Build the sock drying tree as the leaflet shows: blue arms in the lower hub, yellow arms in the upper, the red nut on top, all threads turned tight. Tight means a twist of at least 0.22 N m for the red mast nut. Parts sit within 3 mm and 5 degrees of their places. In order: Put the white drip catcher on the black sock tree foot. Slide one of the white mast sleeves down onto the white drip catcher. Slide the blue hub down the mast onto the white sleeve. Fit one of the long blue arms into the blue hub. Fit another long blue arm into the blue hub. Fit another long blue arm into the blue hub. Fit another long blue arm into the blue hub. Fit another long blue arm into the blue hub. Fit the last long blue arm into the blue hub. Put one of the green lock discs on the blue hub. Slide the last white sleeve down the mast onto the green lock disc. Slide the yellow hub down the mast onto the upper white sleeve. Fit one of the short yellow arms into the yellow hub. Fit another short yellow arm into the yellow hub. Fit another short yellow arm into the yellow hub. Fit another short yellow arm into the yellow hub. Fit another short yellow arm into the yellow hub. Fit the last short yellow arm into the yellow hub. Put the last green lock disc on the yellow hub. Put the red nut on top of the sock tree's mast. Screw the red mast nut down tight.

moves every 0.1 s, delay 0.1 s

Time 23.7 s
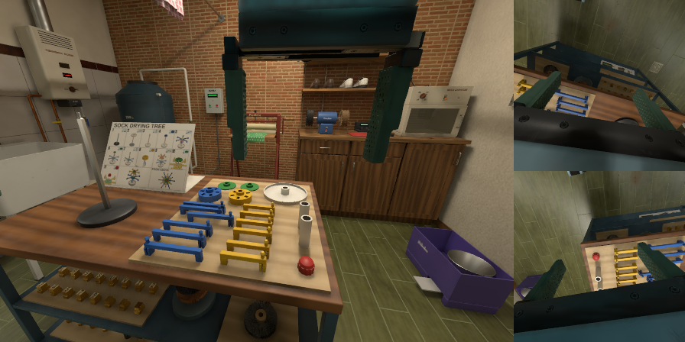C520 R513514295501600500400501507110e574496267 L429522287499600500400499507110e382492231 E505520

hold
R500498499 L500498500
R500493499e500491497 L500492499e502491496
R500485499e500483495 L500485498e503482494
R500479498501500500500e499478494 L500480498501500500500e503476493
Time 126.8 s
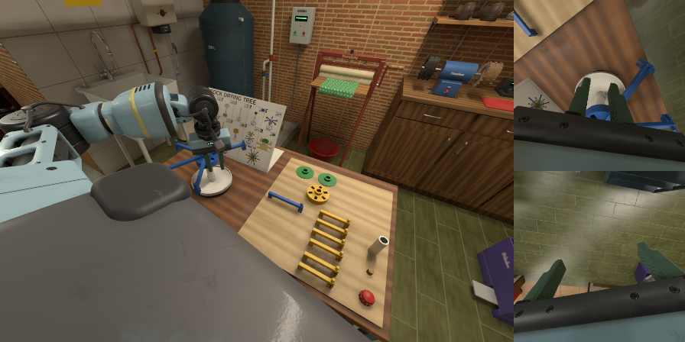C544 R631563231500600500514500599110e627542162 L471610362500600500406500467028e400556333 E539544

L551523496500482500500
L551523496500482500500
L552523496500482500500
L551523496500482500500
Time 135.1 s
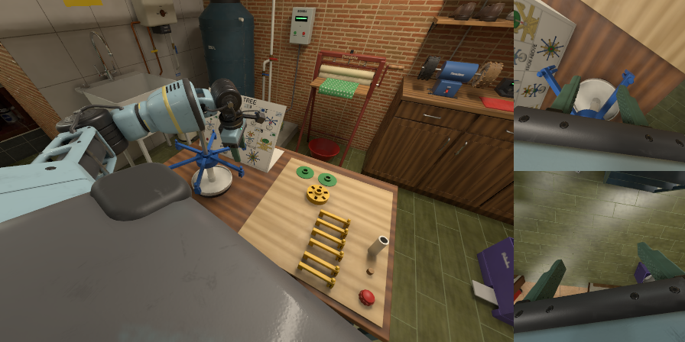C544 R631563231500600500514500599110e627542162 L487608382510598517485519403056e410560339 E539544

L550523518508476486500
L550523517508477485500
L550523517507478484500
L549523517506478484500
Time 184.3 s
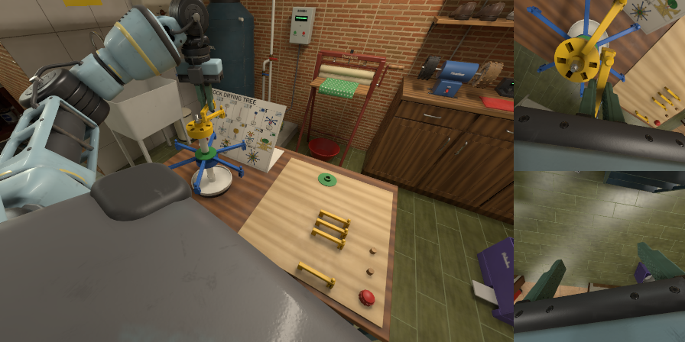C544 R631563231500600500514500599110e627542162 L459567388500600499600500496011e409542338 E539544

L464490536501477500500
L472509529501476501500
L482529519500476501500
L491535510500480501500
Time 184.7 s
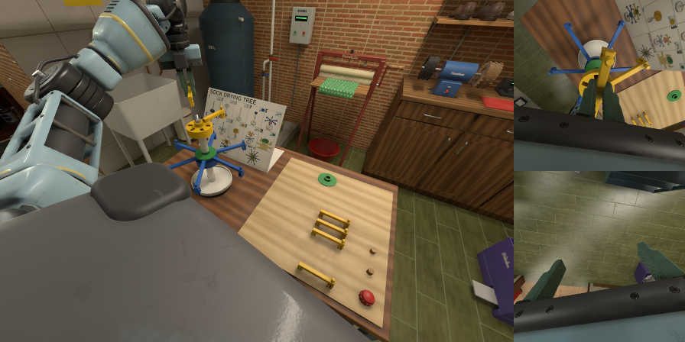C544 R631563231500600500514500599110e627542162 L444565402501600500595499531011e411540340 E539544

L498527504501487500500
L501515500501494500500
hold
hold
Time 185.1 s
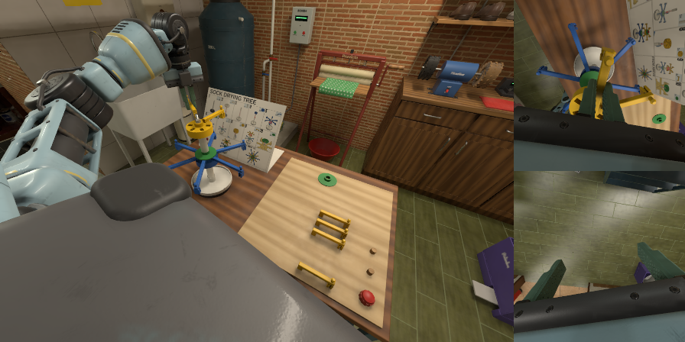C544 R631563231500600500514500599110e627542162 L442576405500600500587500550011e409544339 E539544

hold
hold
L500502500499501500500
L500504499
L500506499500501500500
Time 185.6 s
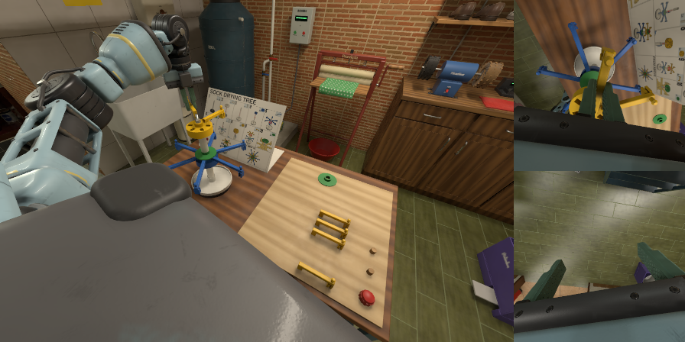C544 R631563231500600500514500599110e627542162 L442577404500600500587500549011e409544339 E539544

L499506499
L500506500
L500505500
L500506500
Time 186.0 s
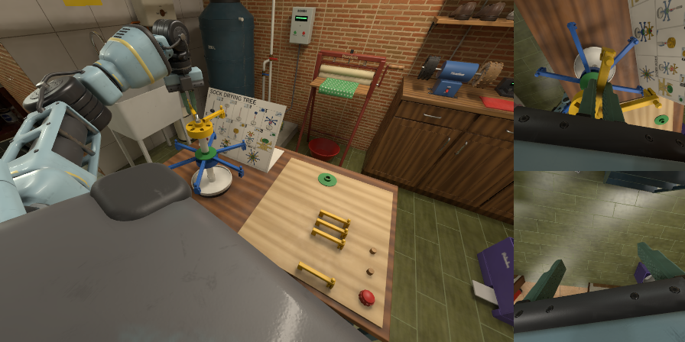C544 R631563231500600500514500599110e627542162 L442580404500600500587500549011e408545338 E539544

L500506500
L500506500
L500505500
L500505500
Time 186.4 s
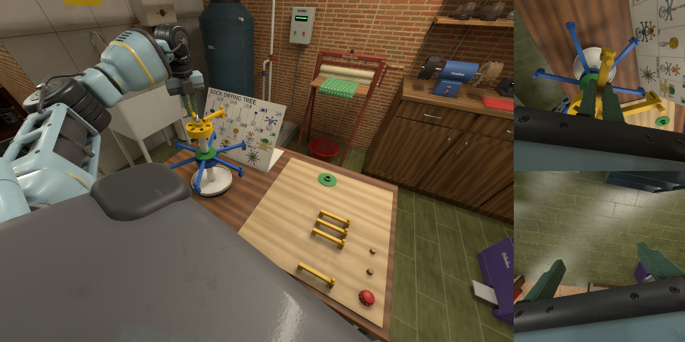C544 R631563231500600500514500599110e627542162 L442582404500600500587500549011e407546338 E539544

L500506500
L500506500
hold
L500500500
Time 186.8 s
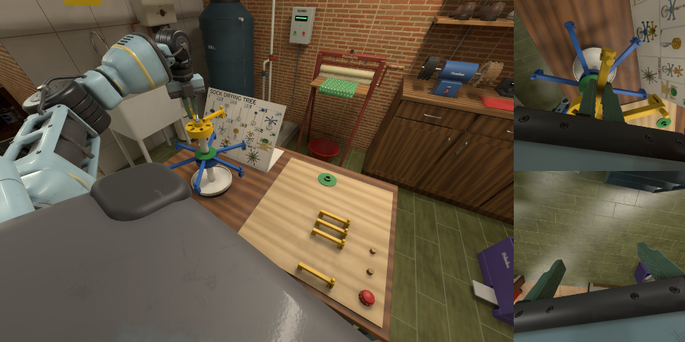C544 R631563231500600500514500599110e627542162 L441584404500600500587500549011e407546338 E539544

hold
hold
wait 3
L500500500500500500517
hold
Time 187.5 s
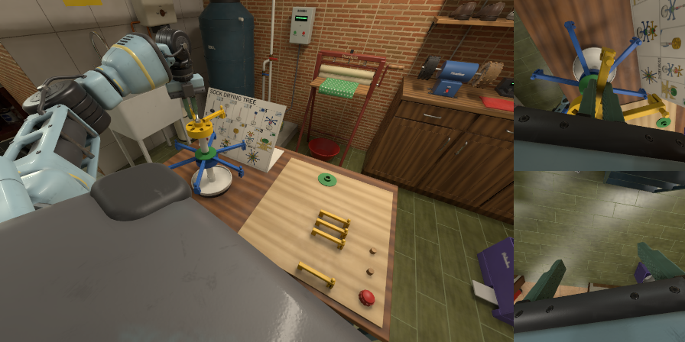C544 R631563231500600500514500599110e627542162 L442584404500600500587500549011e407546338 E539544

L500500501
hold
hold
L500492500
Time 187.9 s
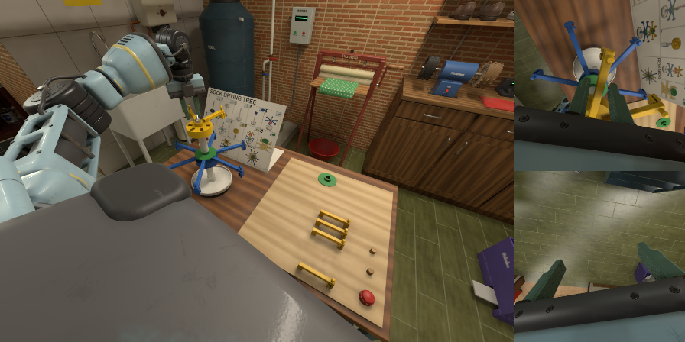C544 R631563231500600500514500599110e627542162 L441584404500600500587500549028e407546338 E539544

L500480500
L502468499500506500500
L505458497500516500500
L516469491500523500500
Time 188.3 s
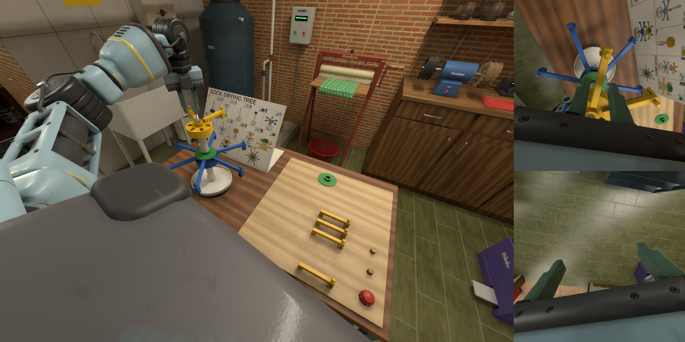C544 R631563231500600500514500599110e627542162 L442576404500600500589500546028e409544339 E539544

L531493483500525500500
L541513478500526501500
L543519476500525500500
L543521475500525500500
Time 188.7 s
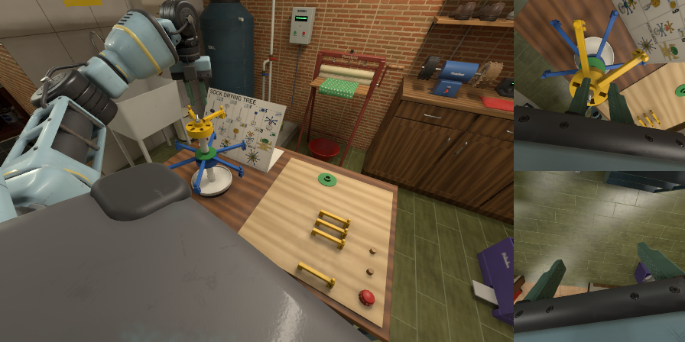C544 R631563231500600500514500599110e627542162 L456572397500600500600500507028e412544340 E539544

L543522475500524500500
L543523474499524500500
L542523474499524499500e511504505
L541523474500524499500
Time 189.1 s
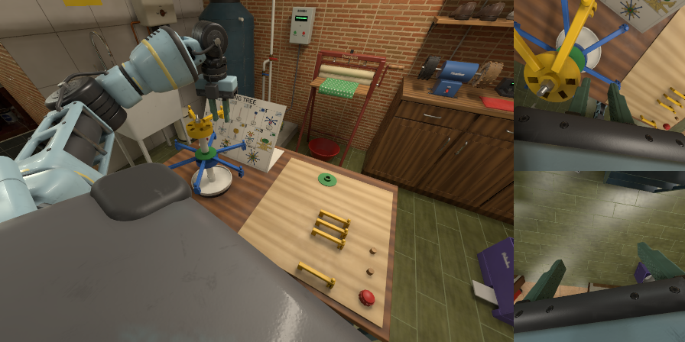C544 R631563231500600500514500599110e627542162 L472580388499600500597501475028e415546342 E539544

L541522473500524499500
L540523473500524500500
L540524472500524500500
L539524472500524500500
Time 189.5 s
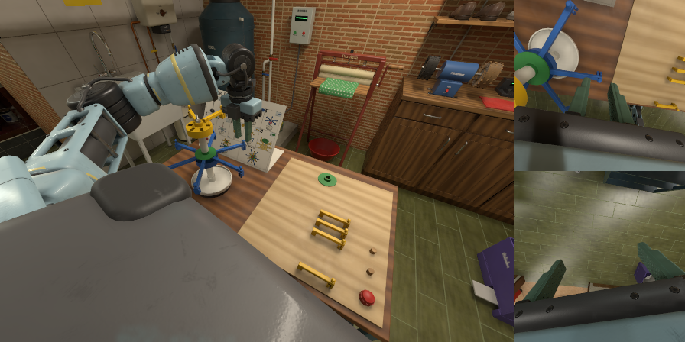C544 R631563231500600500514500599110e627542162 L490590377500600500582500442028e422549344 E539544

L539524472500524499500
L538524472500523499500
L538525471500523500500e529507505
L537525471500524500500
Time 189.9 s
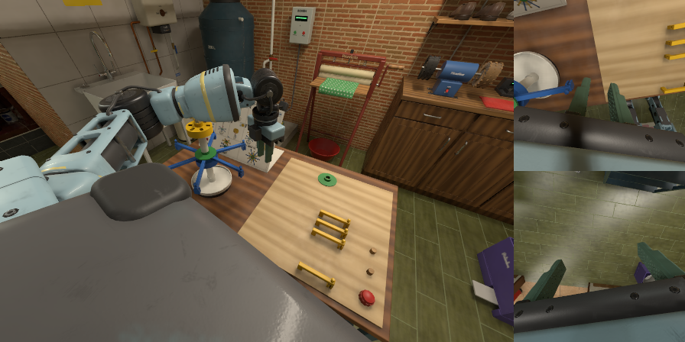C544 R631563231500600500514500599110e627542162 L509602363500600500552500415028e436554348 E539544

L537525470500524500500
L536526469500523500500
L536526470500523499500
L535526470500523499500
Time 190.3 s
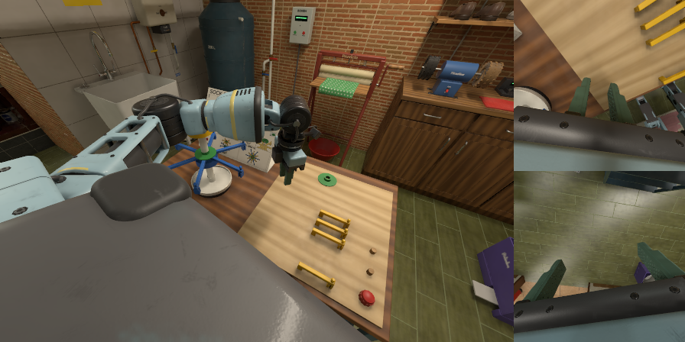C544 R631563231500600500514500599110e627542162 L525613350499600500519500402028e450559348 E539544

L535526469500524500500
L534527469500524500500
L535527469500524499500
L535527470500524499500
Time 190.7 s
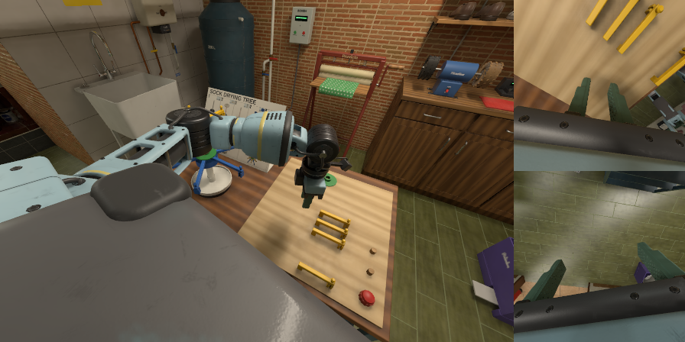C544 R631563231500600500514500599110e627542162 L540624337500600500483500401028e466565346 E539544

L534525472500523500500
L529522477500519500500
L522516484500513499500
L513509491500507499500
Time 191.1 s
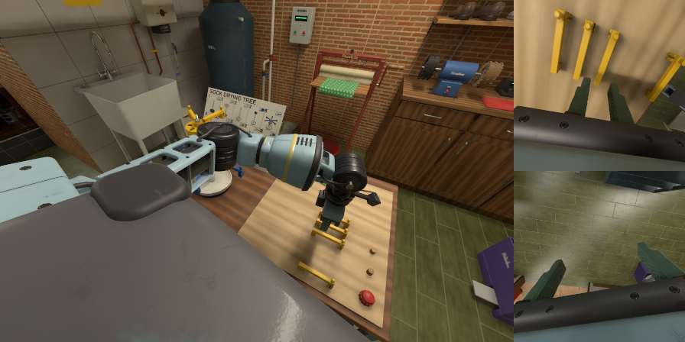C544 R631563231500600500514500599110e627542162 L553634327499600499456499410028e478569341 E539544

L505503497
hold
hold
L500513500
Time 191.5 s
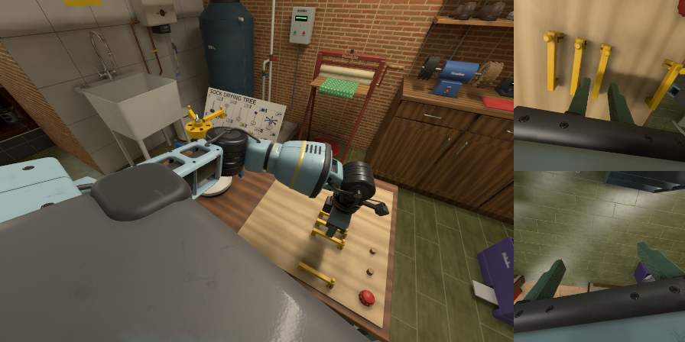C544 R631563231500600500514500599110e627542162 L556636325500600500450500413028e482571339 E539544

L500525500501500500500
L499528500
L500523500
L500514499
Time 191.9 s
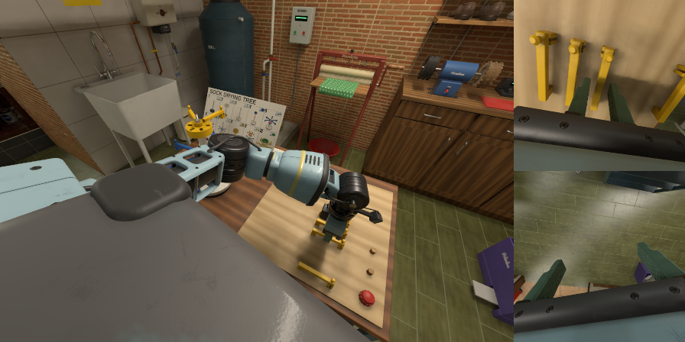C544 R631563231500600500514500599110e627542162 L556646325500600500450500413028e482576337 E539544

L500505499
hold
L500500501500500500472
hold
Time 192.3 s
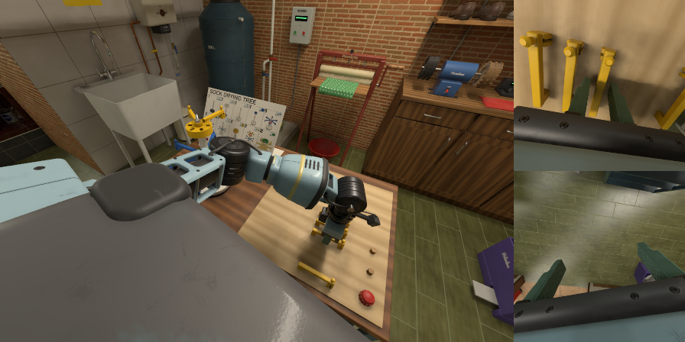C544 R631563231500600500514500599110e627542162 L556648325500600500450500413025e482576337 E539544

hold
hold
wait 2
L500487500
L499473500
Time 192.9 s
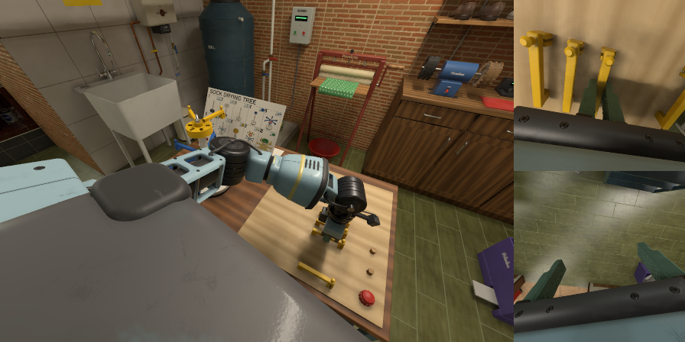C544 R631563231500600500514500599110e627542162 L556648325500600500450500413011e482576338 E539544

L495460504500498500500e493477510
L488455508500495500500
L478457516500494500500
L469465523499494501500
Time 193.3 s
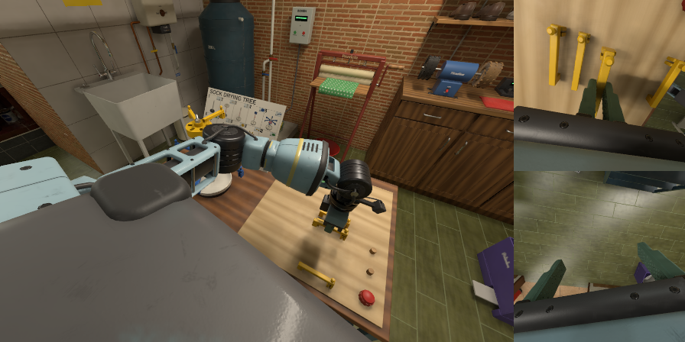C544 R631563231500600500514500599110e627542162 L554632327501600501453501412011e479568341 E539544

L464470527499494501500
L462471528500494500500
L461473528500494500500
L461473529499494500500
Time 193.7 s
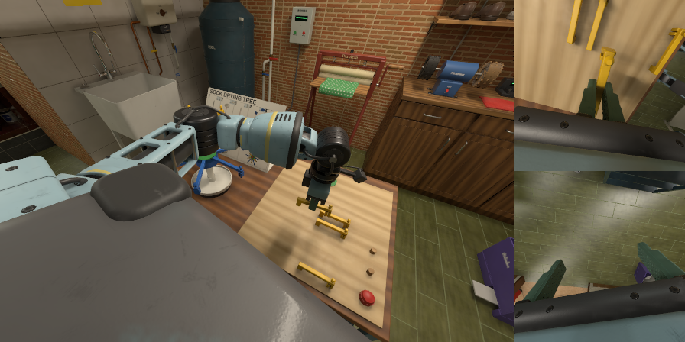C544 R631563231500600500514500599110e627542162 L539619337500600501461501408011e463561347 E539544

L462474529499494501500
L462474529500495501500
L462474529500495500500
L462473529500494500500
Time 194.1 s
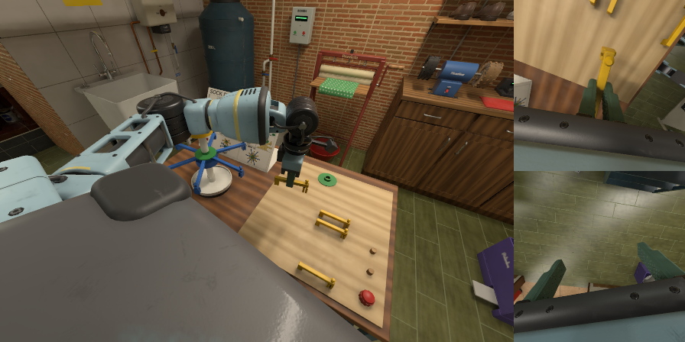C544 R631563231500600500514500599110e627542162 L522607349500600500469500405011e445555349 E539544

L461473528500494501500e467485496
L461474529500494501500
L462474529500494500500
L462474529500494500500
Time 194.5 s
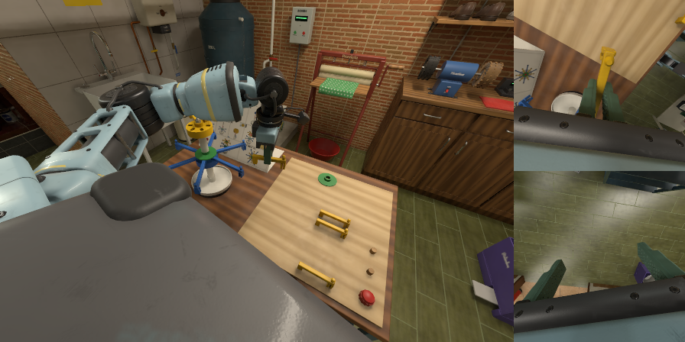C544 R631563231500600500514500599110e627542162 L503594363500600500479500402011e427549346 E539544

L462473529500495500500
L461473529500495500500
L461474529500494501500
L462474529500494501500
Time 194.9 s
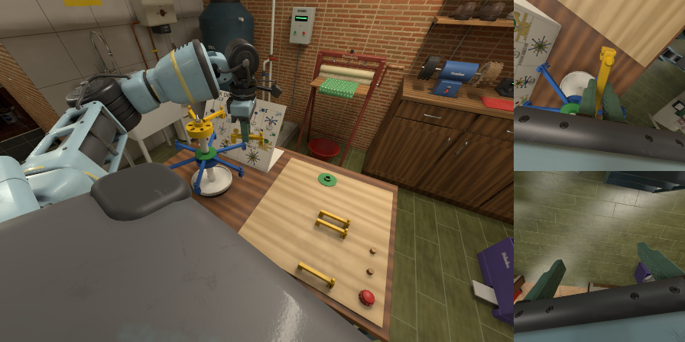C544 R631563231500600500514500599110e627542162 L488584374501600500486500401011e420547344 E539544

L462476528500494500500
L464481527501494500500
L474496519501495501500
L486510511500496501500
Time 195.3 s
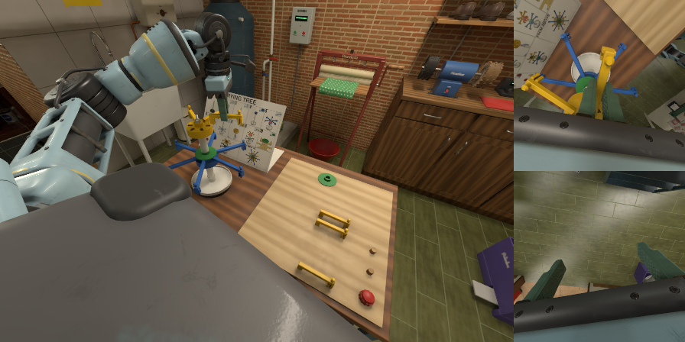C544 R631563231500600500514500599110e627542162 L470573387500600500496500400011e414544341 E539544

L495511505
L499504501
hold
hold
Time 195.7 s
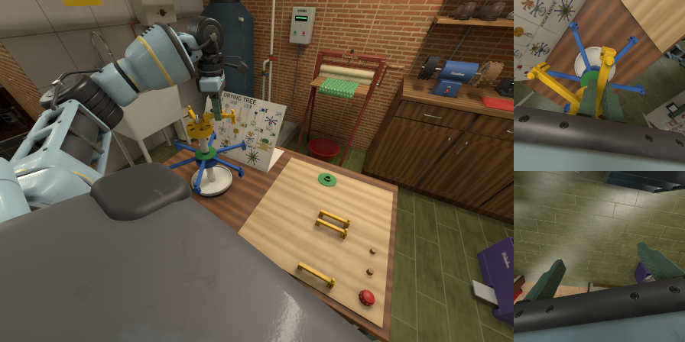C544 R631563231500600500514500599110e627542162 L468577389500600499499499400011e413545341 E539544

hold
L501503500
L501505500501500499500
L501506500
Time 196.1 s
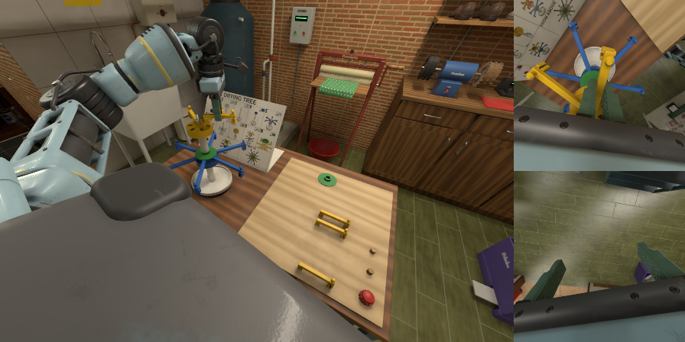C544 R631563231500600500514500599110e627542162 L468577389500600500499500400011e413545341 E539544

L500505500
L500506500
L500506500
L500506500
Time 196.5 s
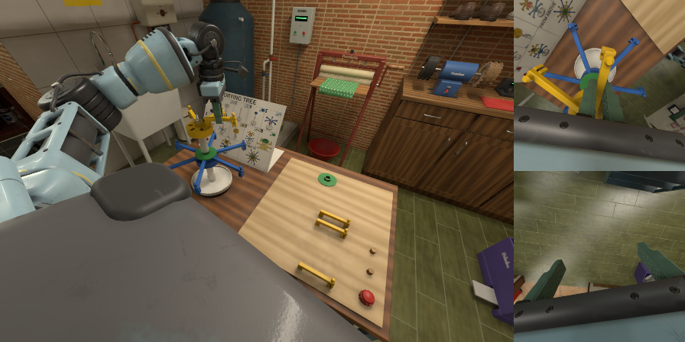C544 R631563231500600500514500599110e627542162 L468580389500600500499500400011e412546340 E539544

L500505500
L500506500
L500506500
L500506500
